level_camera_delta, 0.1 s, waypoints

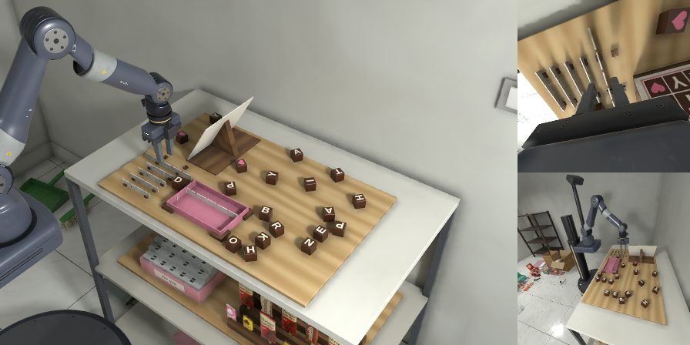R -273 1018 1329, 0 100 1, 61 -1 80, 30. Base. Camera 1085, 0 63 77, 100 0 0

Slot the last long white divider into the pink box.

R500504500500500500500 B500500500
